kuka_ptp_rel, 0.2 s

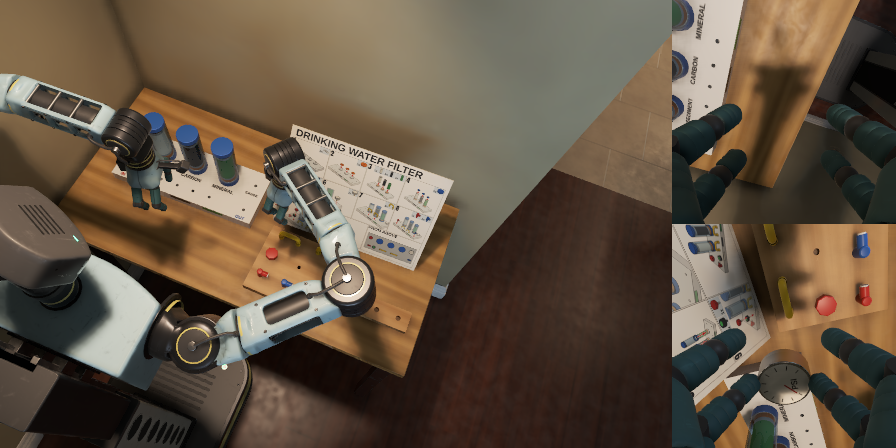R joints 108 53 -107 107 -81 85 65, 462 -223 215, 0 -1 -100, -97 24 0, 50, tips 19 -33 131, 19 33 131, -19 26 131, -19 -25 131. L joints 120 27 -95 115 -62 86 -74, 342 31 311, 0 0 -100, -94 -33 0, 56, tips 19 36 130, 19 -36 131, -19 -36 131, -19 36 131. Torso joints 681. Base. Camera -35 -456 1322, 41 9 -91, 36 -93 8

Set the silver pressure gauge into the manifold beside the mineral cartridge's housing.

R: PTP_REL {A1 -2.23, A2 -10.20, A3 1.38, A4 -10.55, A5 1.34, A6 -0.07, A7 1.23}
R: GRIP(49.1)
L: GRIP(56.0)
